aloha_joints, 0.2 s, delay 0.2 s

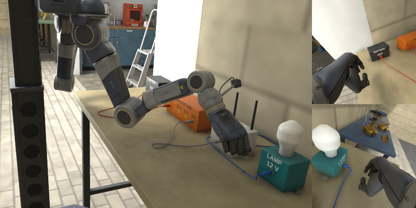R joints 36 33 18 88 -19 -78 41, 416 -623 101, 33 -2 -94, -5 -100 0, 6, tips 18 32 107, 18 62 108, 6 44 75, -10 40 66, -21 39 60. L joints 95 16 -28 132 67 -112 -10, 310 328 195, 22 -32 -92, -97 -9 -21, 5, tips 18 -32 106, 18 -62 108, 6 -43 74, -10 -40 66, -21 -39 59. Torso joints 632. Base. Camera -163 -1212 499, 43 85 -32, 90 -43 7
[1.657, 0.276, -0.484, 2.308, 1.177, -1.947, -0.181, 0.05, 0.018, -0.032, 0.106, 0.018, -0.062, 0.108, 0.006, -0.043, 0.074, -0.010, -0.040, 0.066, -0.021, -0.039, 0.059, 0.631, 0.569, 0.312, 1.535, -0.335, -1.365, 0.721, 0.06, 0.018, 0.032, 0.107, 0.018, 0.062, 0.108, 0.006, 0.044, 0.075, -0.010, 0.040, 0.066, -0.021, 0.039, 0.060, 0.632, 0.000, 0.000, 0.000]

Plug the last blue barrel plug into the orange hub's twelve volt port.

[1.657, 0.276, -0.484, 2.307, 1.178, -1.947, -0.181, 0.05, 0.018, -0.032, 0.106, 0.018, -0.062, 0.108, 0.006, -0.043, 0.074, -0.010, -0.040, 0.066, -0.021, -0.039, 0.060, 0.511, 0.357, 0.281, 1.906, -0.179, -1.524, 0.616, 0.07, 0.018, 0.032, 0.107, 0.018, 0.061, 0.108, 0.006, 0.044, 0.075, -0.010, 0.040, 0.065, -0.021, 0.039, 0.060, 0.632, 0.000, 0.000, 0.000]
